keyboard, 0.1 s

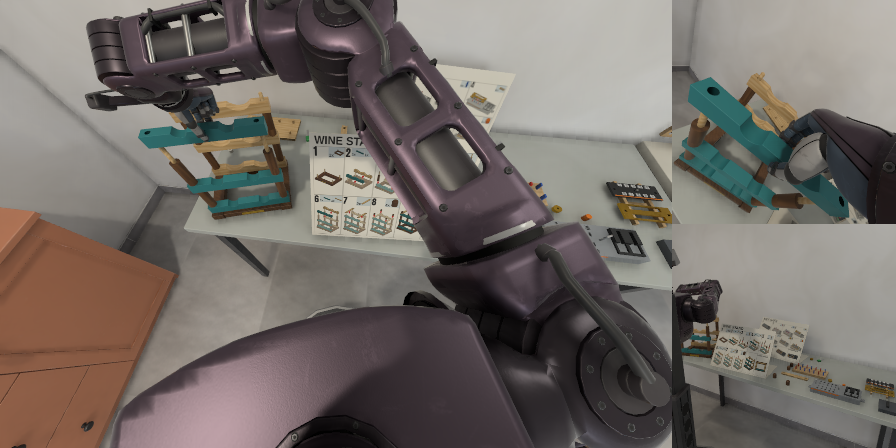R -273 328 386, 1 100 -1, -17 1 98, 19, tips 13 23 105, 20 55 105, 5 55 105, -8 36 47, -18 35 43. Base. Camera 642, 0 89 45, 100 0 0

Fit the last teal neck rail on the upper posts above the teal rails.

> a1 f4 x15
